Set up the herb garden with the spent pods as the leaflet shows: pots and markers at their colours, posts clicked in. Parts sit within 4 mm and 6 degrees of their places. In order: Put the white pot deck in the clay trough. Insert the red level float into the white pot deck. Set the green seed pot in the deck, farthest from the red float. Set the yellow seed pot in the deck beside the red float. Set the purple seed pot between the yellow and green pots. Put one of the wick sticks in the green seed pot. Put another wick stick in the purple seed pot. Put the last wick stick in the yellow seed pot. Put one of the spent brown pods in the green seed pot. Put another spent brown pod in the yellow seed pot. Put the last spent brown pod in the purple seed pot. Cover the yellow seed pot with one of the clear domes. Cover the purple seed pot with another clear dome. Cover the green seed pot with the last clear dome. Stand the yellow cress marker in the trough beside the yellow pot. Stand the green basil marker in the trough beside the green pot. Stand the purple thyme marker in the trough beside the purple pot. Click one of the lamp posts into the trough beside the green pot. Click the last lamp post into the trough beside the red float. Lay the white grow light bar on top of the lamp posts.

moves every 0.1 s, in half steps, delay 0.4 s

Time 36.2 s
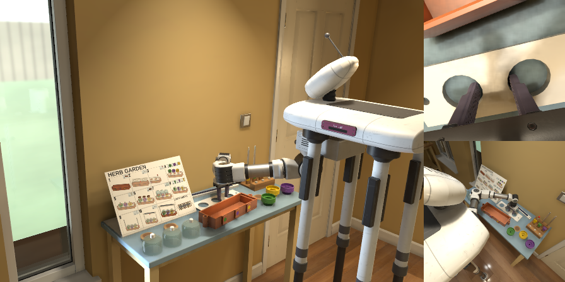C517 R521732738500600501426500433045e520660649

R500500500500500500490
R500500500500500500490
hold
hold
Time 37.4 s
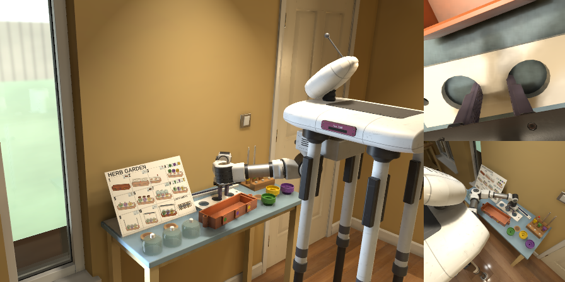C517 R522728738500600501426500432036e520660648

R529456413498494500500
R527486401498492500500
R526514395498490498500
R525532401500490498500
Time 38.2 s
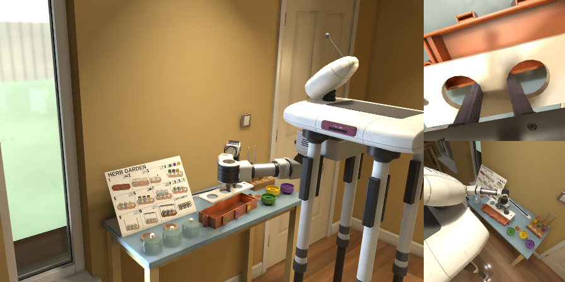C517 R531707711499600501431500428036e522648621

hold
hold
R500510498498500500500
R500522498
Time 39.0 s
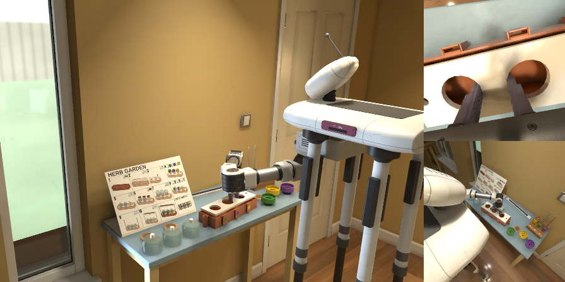C517 R534716699500600501433501425036e527653609

hold
R500500500500500500516
hold
hold
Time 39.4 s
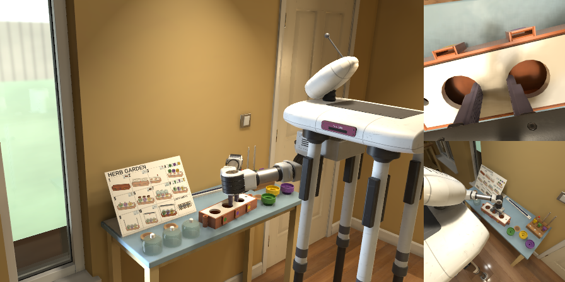C517 R534721699500600501434500425036e527655609

hold
hold
hold
R500470502
R501438508500502500493
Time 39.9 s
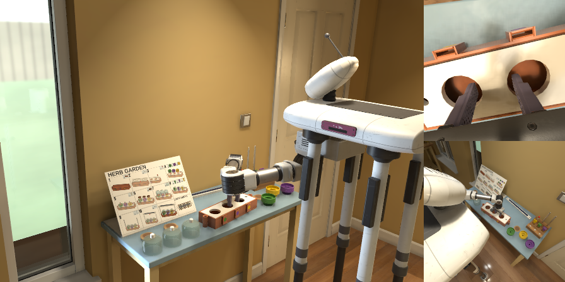C517 R534721699500600501434500425052e527655609

R505422531502506500500
R509424558504508503490e478472553
R512438583506512503500
R514456595506514503500
R515472603508514503500
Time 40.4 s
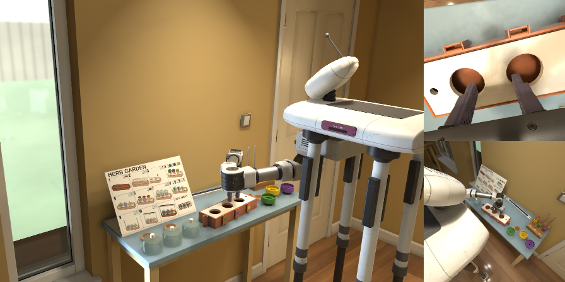C517 R534715700500600501433500426052e526652610

R514480607508516503500
R514490607508516503500
R516494608508516503500
R516500610507516505500
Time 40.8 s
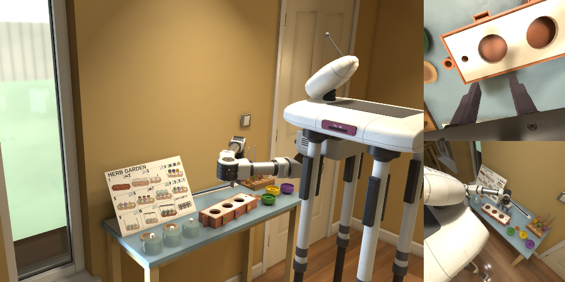C517 R537701718498600505426502432042e522647624

R516502610507516505500
R516506608509516505500
R516508608509516505500
R514508607507516505500e519514590
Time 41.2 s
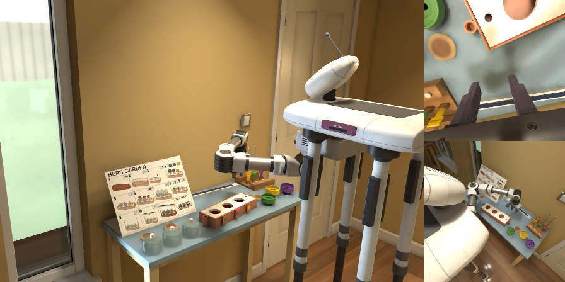C517 R540699738497600509420503440042e519645645

R514508609507516505500
R514512609507516505500
R514514607507514505500
R514516607509514507500
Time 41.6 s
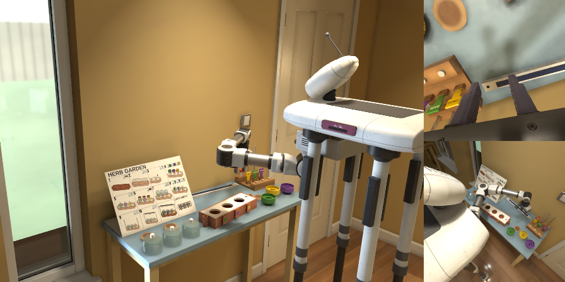C517 R544700764495599516413503452042e521645665

R513520603509514507500
R510526584505512505500
R503528561503508505500
R499520532504504503500
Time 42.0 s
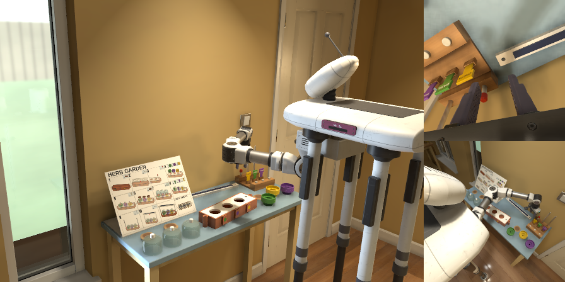C517 R548702786494598521408502461042e528647685

hold
hold
hold
R497528508
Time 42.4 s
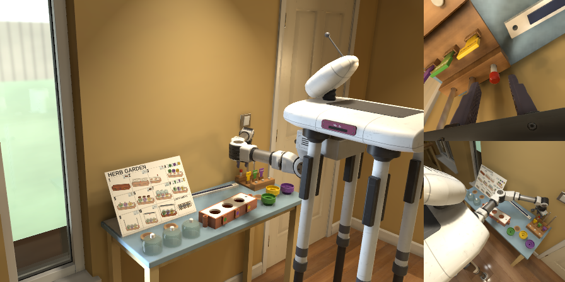C517 R550707803492597525405500469042e536649699

R494552513500500500482
R494548511
R497522506
R500506500
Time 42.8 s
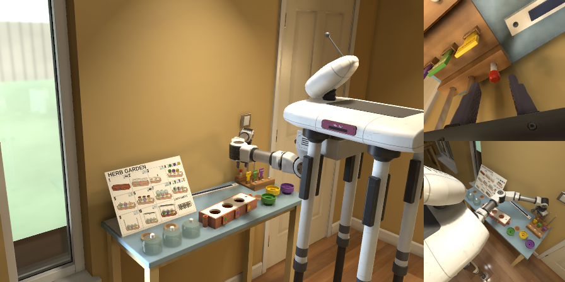C517 R550707803492596526405500469042e537650700

hold
hold
R500500502500500500476
hold
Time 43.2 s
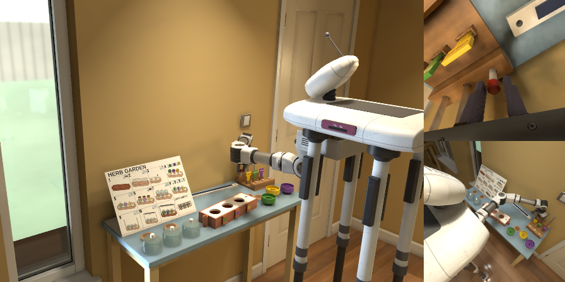C517 R549715805492596526405500469024e538654701

hold
hold
hold
hold
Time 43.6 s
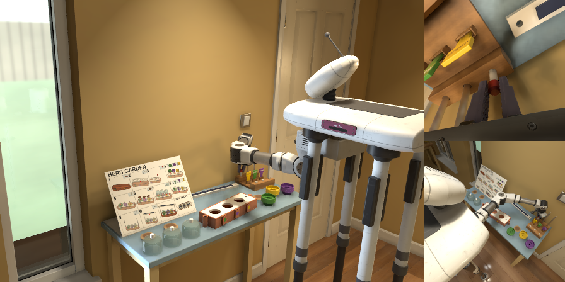C517 R549715805492596526405500469016e538654701

R500476500
R500450500
R500434498
R499436492
R501440464500502500500e476478468
R502444432500506500500
R502458407500508500500
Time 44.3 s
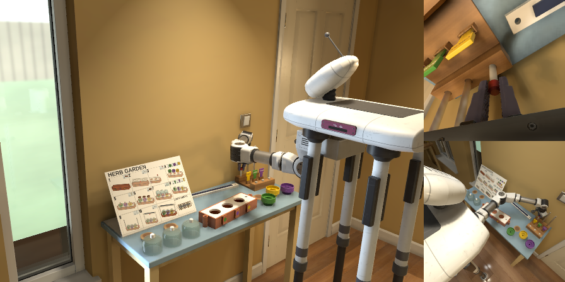C517 R549711805492596526405500469016e538651701

R504472395498510500500
R505484389498510500500
R505490387498510498500
R505494385498510498500
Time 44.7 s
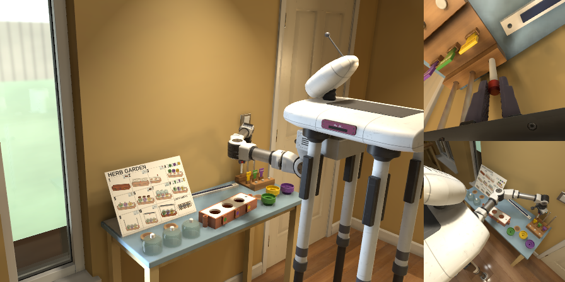C517 R549699800492596526405500470016e533646695

R505498385498510500500
R505502387498510500500
R505502387498510500500
R505504385498510498500
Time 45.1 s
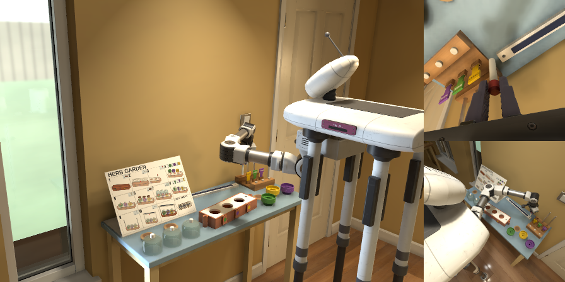C517 R550694778493596526403500476016e524644675

R507506386498510498500e501514385
R507510388498510500500
R506516394498510500500
R503522411500508500500
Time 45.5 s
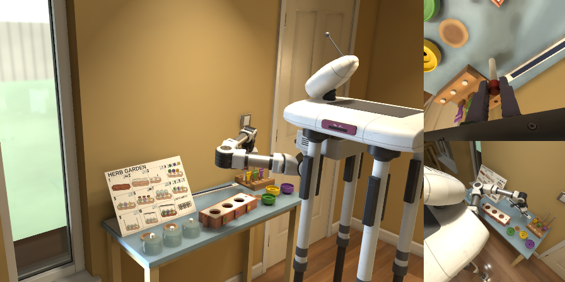C517 R550694755495596526401499484016e519644653

R504528436500506498500
R501520466
hold
R500502498
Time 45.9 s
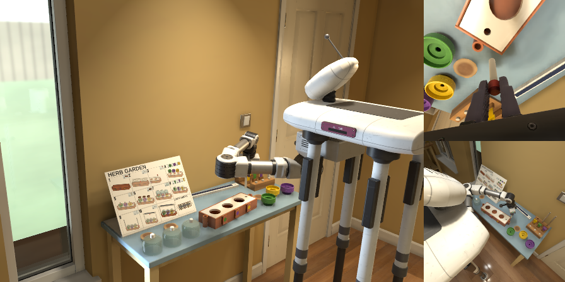C517 R551695731497597526400499491016e521646629

hold
R500504500
R500516500
R500528500500500502500
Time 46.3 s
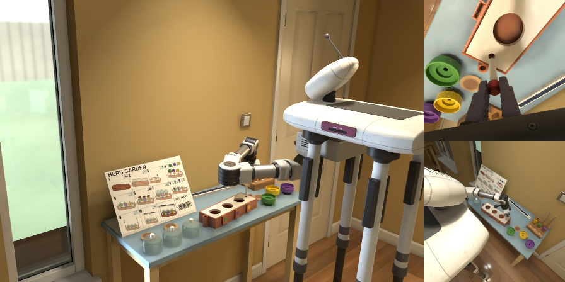C517 R552699720499596526400500494016e523649619

R500536500e501526496
R500538500
R500538500
R500538500
